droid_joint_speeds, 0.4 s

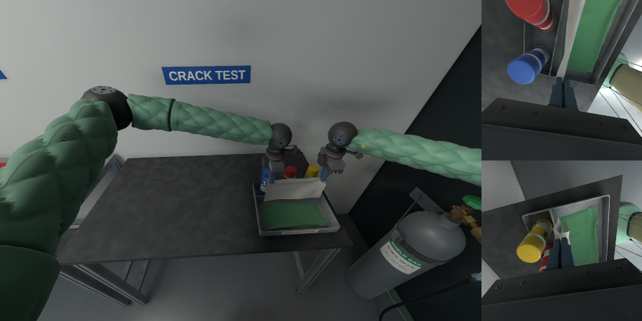R joints 75 71 -82 121 -98 87 -40, 634 -385 178, 0 1 -100, -100 0 0, 2. L joints 94 13 -103 106 91 -77 3, 631 -165 182, -1 0 -100, -100 -1 1, 2. Torso joints 745. Base. Camera 150 -11 694, 77 -4 -64, -6 -100 0

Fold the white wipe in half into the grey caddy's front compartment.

[0.00, 0.00, 0.00, 0.00, 0.00, 0.00, 0.00, 0.98, 0.00, 0.00, 0.00, 0.00, 0.00, 0.00, 0.00, 0.97, 0.000, 0.000, 0.000, 0.000]
